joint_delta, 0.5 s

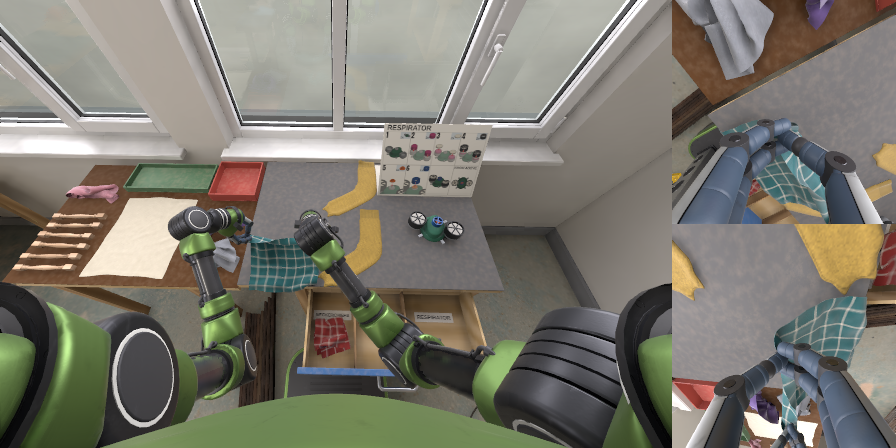R joints -42 8 108 -25 -70 -136, 498 102 894, 17 21 -96, -98 0 -18, 0, tips 0 -4 146, 12 2 147, -12 1 147. L joints 23 2 115 38 -86 132, 508 309 887, 12 -8 -99, 83 -54 14, 0, tips 0 2 143, 12 -1 146, -12 2 145. Torso joints 609. Base. Head 0 57. Camera 102 1 1601, 54 0 -84, 0 -100 0

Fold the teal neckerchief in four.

R526526450504546488501t500527483i500479488m500479488 L483549428509511476500t500479487i500519489m500517490 B500500500
